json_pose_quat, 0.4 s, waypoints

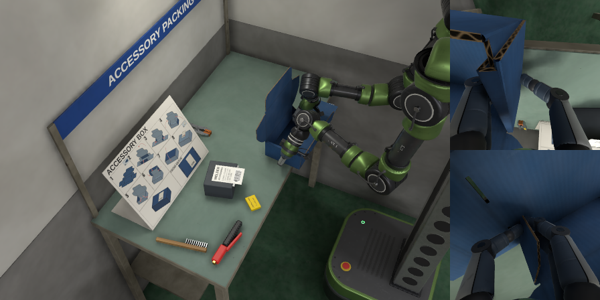R 531 -106 844, 26 22 -94, 37 87 31, 0, tips 0 -10 141, 12 4 146, -12 2 145. L 511 123 846, 29 -10 -95, 7 99 -9, 4, tips 0 -1 141, 12 -22 146, -12 -22 146. Base. Camera 114 1199 2259, 34 -55 -76, -88 -47 -5
{"right": {"position": [0.531, -0.106, 0.844], "rotation": [0.103, 0.209, 0.963, 0.137], "gripper": 0.000, "thumb": [0.000, -0.010, 0.141], "index": [0.012, 0.004, 0.146], "middle": [-0.012, 0.002, 0.145]}, "left": {"position": [0.511, 0.123, 0.846], "rotation": [0.147, 0.027, 0.988, -0.048], "gripper": 0.004, "thumb": [0.000, -0.001, 0.141], "index": [0.012, -0.022, 0.146], "middle": [-0.012, -0.022, 0.146]}, "base": [0.000, 0.000, 0.000]}

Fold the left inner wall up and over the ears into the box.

{"right": {"position": [0.531, -0.106, 0.841], "rotation": [0.102, 0.209, 0.963, 0.139], "thumb": [0.000, 0.003, 0.135], "index": [0.012, -0.010, 0.138], "middle": [-0.012, -0.010, 0.138]}, "left": {"position": [0.510, 0.124, 0.847], "rotation": [0.147, 0.027, 0.988, -0.047], "gripper": 0.000, "thumb": [0.000, -0.015, 0.132], "index": [0.012, -0.010, 0.142], "middle": [-0.012, -0.008, 0.141]}}
